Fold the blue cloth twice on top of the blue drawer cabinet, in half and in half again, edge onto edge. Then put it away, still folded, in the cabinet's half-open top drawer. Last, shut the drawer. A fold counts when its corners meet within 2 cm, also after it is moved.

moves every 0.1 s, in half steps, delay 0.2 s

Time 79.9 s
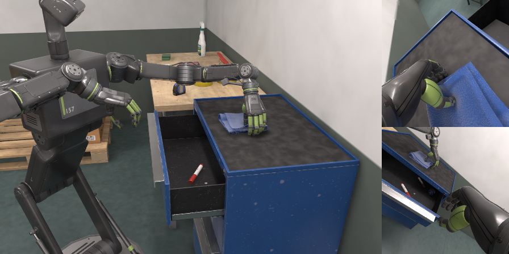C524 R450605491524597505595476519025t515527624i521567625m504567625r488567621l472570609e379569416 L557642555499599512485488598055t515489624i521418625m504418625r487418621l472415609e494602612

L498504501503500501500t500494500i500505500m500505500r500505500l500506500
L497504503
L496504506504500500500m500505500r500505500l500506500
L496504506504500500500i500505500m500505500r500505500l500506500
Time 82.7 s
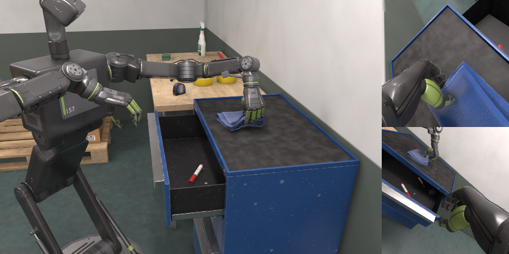C524 R450605491524597505595476519025t515527624i521567625m504567625r488567621l472570609e379569416 L556635562496597523486477596020t515486624i521447626m504454626r487453622l473451609e495599611

L493442503493500498500t501472495i499508496m500505497
L488440502493500498500t503463489i498514493m501508495
L484436502493500498500t503469489i498515493e499476509
L480430499493500498500t500501503i501497501m500496502
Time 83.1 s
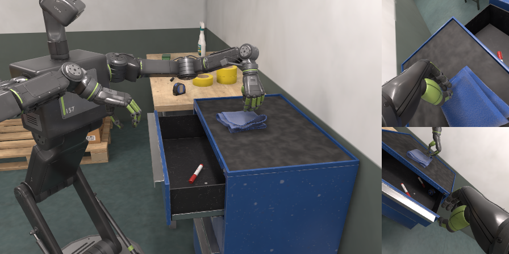C524 R450605491524597505595476519025t515527624i521567625m504567625r488567621l472570609e378569416 L555623563497598517486483597000t516467622i520456623m504457624r487453622l473451609e495596613

L480438499493498498500t500502503i500497501m500493502r500498500l500499500
L487466499t500499502i500495501m500492502r500496500l500496500
L496488500498500501500t500495501m500495501
hold
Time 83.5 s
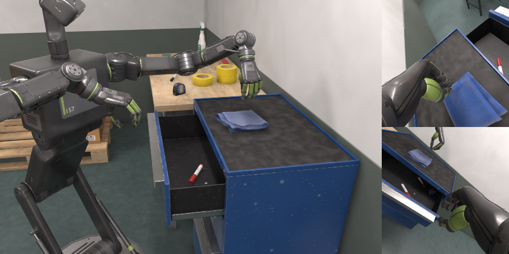C524 R450605491524597505595476519025t515527624i521567625m504567625r488567621l472570609e379569416 L552611562499599512485488598000t515465624i521452625m504453624r487452622l473451609e494591615

L497498499t500495500
Lt501495498i500502499m500501499
Lt502483493i499510496m500504498
L500510500500498500500t502488495i499506498m500501499r500497500l499497501
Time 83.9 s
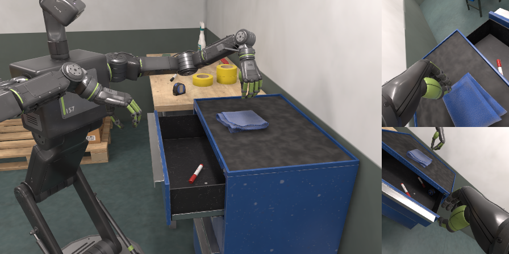C524 R450605491524597505595476519025t515527624i521567625m504567625r488567621l472570609e379569416 L552610562498599512485488598000t515460624i521449625m504450625r487449622l472447609e494591615

L506538498500494500500t501507500i500490501m500489501r500488501l498485502
L511558496500490500500t500527502i501476502m499471502r499471501l499474502
L512564498499488498500t501531502i501471501m500468501r500469500l501472499
L512562498499488498500t500526501i499481500m500479500
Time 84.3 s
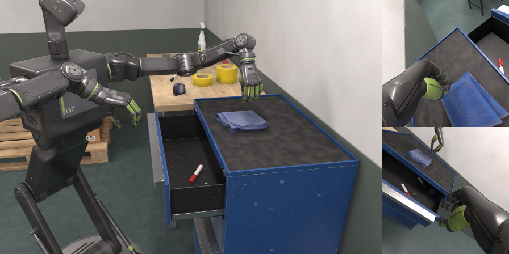C524 R450605491524597505595476519025t515527624i521567625m504567625r488567621l472570609e379569416 L553616562497599512482488598001t515460623i521445626m504444625r487441623l471438611e494592615

L512560498500488500500i499487498m501489499l502490498
L509556496500490500500
L506548498
L502538499499498498500
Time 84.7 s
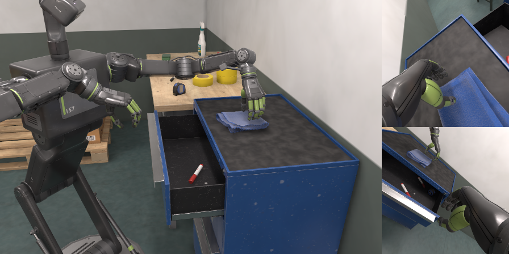C524 R450605491524597505595476519025t515527624i521567625m504567625r488567621l472570609e379569416 L556630562496599511474488596058t515490625i521418626m504416626r487414622l472413610e492597617

L497532499
L496530500
L497530499
L498522501
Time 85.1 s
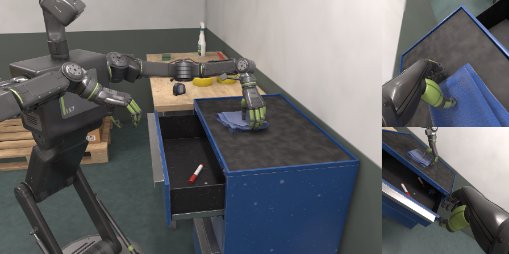C524 R450605491524597505595476519025t515527624i521567625m504567625r488567621l472570609e379569416 L557639561497599511472489595062t515492625i521415625m504415626r487414622l473412609e491600617

L497510499
Lt500499499
hold
hold
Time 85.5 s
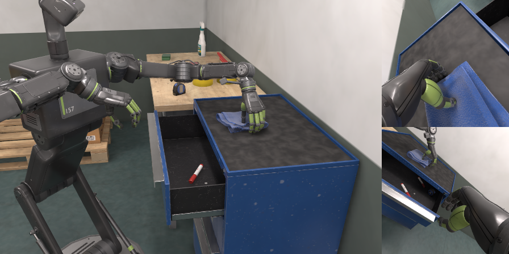C524 R450605491524597505595476519025t515527624i521567625m504567625r488567621l472570609e379569416 L557642561497599511472489595062t515492625i521415625m504415625r487414622l473412609e491601618

L497504503503500501500t500493500i500506500m500505500r500505499l500504500
L496504506
L496506506505500502500r500505500l500503500
L495506504505500502500t500494500i500505500m500505500r500505500l500503500
L495506504505500502500m500505500r500505500l500503500
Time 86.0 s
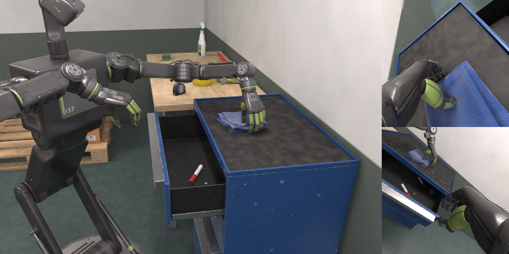C524 R450605491524597505595476519025t515527624i521567625m504567625r488567621l472570609e379569416 L557642562497599512472488595057t515491624i521419625m504418625r487418621l473416610e491601617

L494506507505500502500t500495500i500505500m500505500r500505500
L494506507507500502500t500495500i500505500m500505500r500505500l500503500
L494506507t500495500m500505500r500505500l500503500
L494508507507502502500t500500501i500505500m500505500r500505500
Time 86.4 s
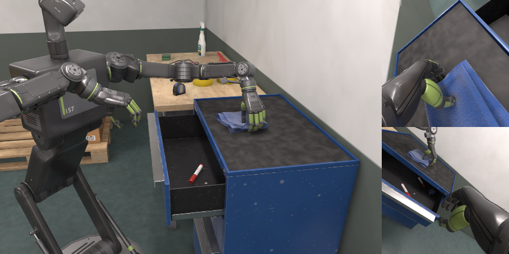C524 R450605491524597505595476519025t515527624i521567625m504567625r488567621l472570609e379569416 L557642562496599514471485595050t515487624i521421625m504424625r487424621l473419610e491601617

L495508508m500505500r500505500l500503500
L495508508507500502500t500502500i500504500m500505500r500505500l500503500
L495508508508500503500i500504500m500505500r500505500
L495508508508500503500i500499500m500505500r500505500l500503500
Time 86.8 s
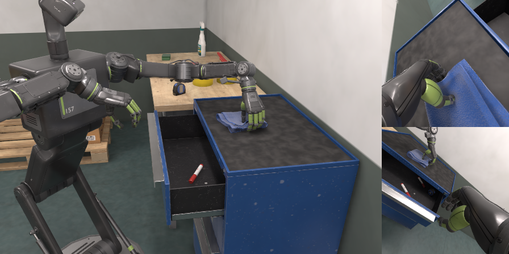C524 R450605491524597505595476519025t515527624i521567625m504567625r488567621l472570609e379569416 L557642563495598517472482594043t515485625i521424625m504430625r487430622l473423610e492601617

L495508508507500502500i500499500m500505500r500505500l500503500
L494510511507500502500m500505500r500505500l500503500
L494510511508500503500i500499500m499505500r500505500l500504500
L495510510510500503500i500499501m499505500r500505500l500504500
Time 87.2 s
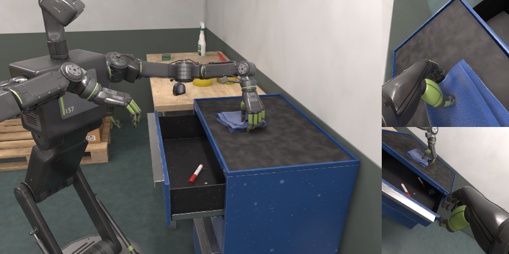C524 R450605491524597505595476519025t515527624i521567625m504567625r488567621l472570609e379569416 L556642564494598520472479594041t515486624i521424625m504436625r487436622l473427610e492601616

L495512510510502503500m500505500r500505500l500505500
L494512513510502503500i500500501m500506500r500505500l500505500
L494514513m500506500r500506500l500506500
L494516511508500503500i500501500m500506500r500506500l500506500
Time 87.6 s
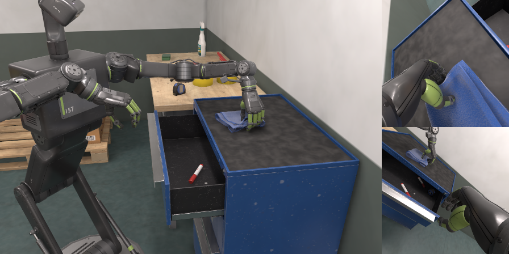C524 R450605491524597505595476519025t515527624i521567625m504567625r488567621l472570609e379569416 L556641565494597523472477593040t515486624i521421625m504442626r487442622l473432610e492600615

L495516510i501500500m500506499r500506500l500506500
L495516510t500496500
L495516510507500502500t501483498i500507500m500503498r500491500l500499500
Lt502471494i500515499m501505497
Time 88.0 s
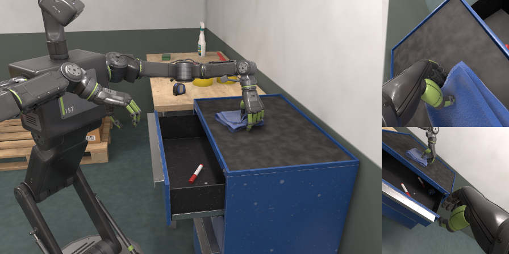C524 R450605491524597505595476519025t515527624i521567625m504567625r488567621l472570609e379569416 L556641565493597524472475593037t515487624i521419625m504450626r487449622l472439610e493600615

Lt503464489i500521497m501508496r500493500l500499500
Lt503470490i500518497m501510496r500501500l500503500
Lt502475491i500511498m501512495r500505500l500506500
Lt502476491i499508498r500506500l500506499
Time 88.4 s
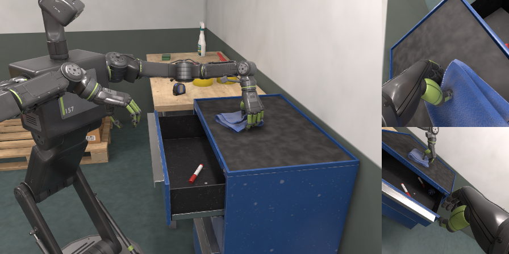C524 R450605491524597505595476519025t515527624i521567625m504567625r488567621l472570609e379569416 L556642566493597525472474593012t516468622i521433624m504451625r487441622l472439610e492600616

L496506501t502475490i499508498r501506499l500506499
hold
Lt501475489r500503500l501503500
Lt501474488i500508497r500502500
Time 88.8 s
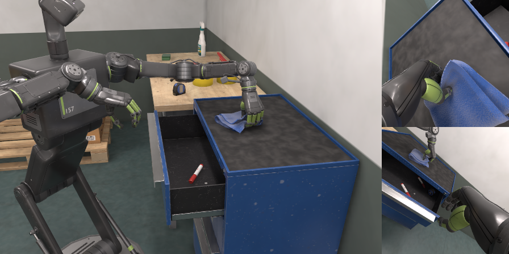C524 R450605491524597505595476519025t515527624i521567625m504567625r488567621l472570609e379569416 L556642566493596526472473592004t518464622i520440623m506450626r487447622l472446609e493600615

Lr500502500l500502500
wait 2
Lr500501500
hold
L496504500
L496502500
L495498498
L495496498
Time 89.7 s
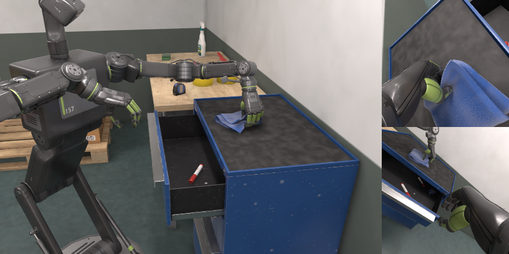C524 R450605491524597505595476519025t515527624i521567625m504567625r488567621l472570609e379569416 L556642566493596526472473592004t518464622i521440623m506449627r487451622l472450609e493600615

L495494498
L495492498
L495492498
L497494499
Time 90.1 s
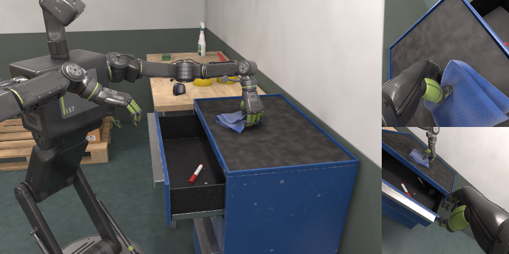C524 R450605491524597505595476519025t515527624i521567625m504567625r488567621l472570609e379569416 L556641566492596527473472592004t518464622i521440623m506449627r487451622l472450609e493600615

hold
hold
hold
L493480505500502500500
L491462510497504499500
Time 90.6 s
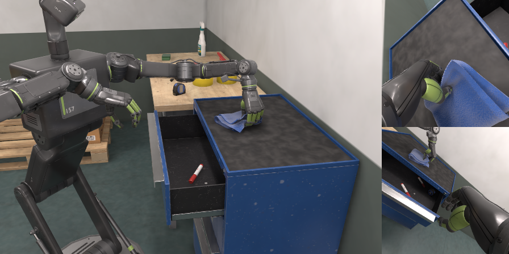C524 R450605491524597505595476519025t515527624i521567625m504567625r488567621l472570609e379569416 L556641566492596527473472592004t518463622i521440623m506449627r487451622l472450609e493600615

L491452510497504497500
L491452510497504499500
L491454510497504499500e500480506
L491458510497504499500
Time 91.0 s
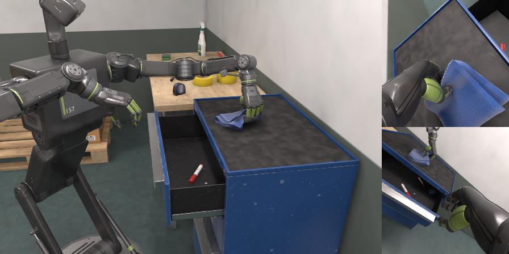C524 R450605491524597505595476519025t515527624i521567625m504567625r488567621l472570609e379569416 L555635567494597525475474593003t518463622i521440623m506449627r487451622l472450609e492598616

L492472507
Li500509497
hold
hold
